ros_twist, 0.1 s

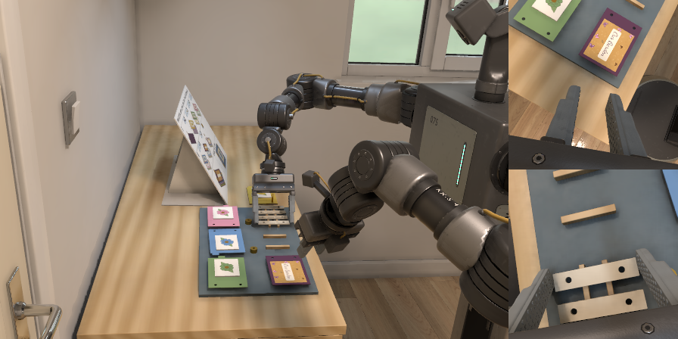R 475 -194 850, 3 53 -85, 100 -6 0, 84. L 482 179 976, 14 -55 -82, -97 -26 1, 28. Base. Camera 747 1015 1483, -16 -91 -37, -99 16 4

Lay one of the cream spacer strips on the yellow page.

right_twist: {linear: {x: 0.001, y: -0.001, z: 0.110}, angular: {x: 0.00, y: 0.00, z: 0.00}}
right_gripper: {position: 0.079}
left_twist: {linear: {x: 0.000, y: 0.000, z: 0.000}, angular: {x: 0.00, y: 0.00, z: 0.00}}
left_gripper: {position: 0.028}
cmd_vel: {linear: {x: 0.000, y: 0.000}, angular: {z: 0.00}}
